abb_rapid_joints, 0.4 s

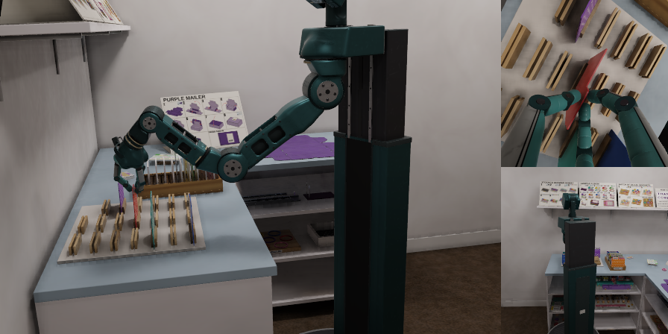R joints 28 47 84 -13 -89 164, 548 -331 138, -14 -31 -94, -91 41 0, 11, tips 0 -15 152, 12 7 153, -12 7 153. Torso joints 579. Base. Camera 1107 1171 603, -53 -81 -26, -83 56 -4
MoveAbsJ [27.8,47.2,84.5,-12.9,-89.2,164.3], vmax, fine, tool0;
g_MoveTo 11.3;
Set_thumb [0.0,-15.2,152.4];
Set_index [11.6,6.7,152.8];
Set_middle [-11.6,6.7,152.7];
Set_torso [579.2];
Set_base [0.0,0.0,0.0];

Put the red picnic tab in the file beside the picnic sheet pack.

MoveAbsJ [27.8,47.1,84.4,-12.9,-89.1,164.3], vmax, fine, tool0;
g_MoveTo 0.0;
Set_thumb [0.0,-6.7,152.1];
Set_index [3.9,2.2,152.0];
Set_middle [-3.7,2.0,152.0];
Set_base [0.1,0.0,0.0];
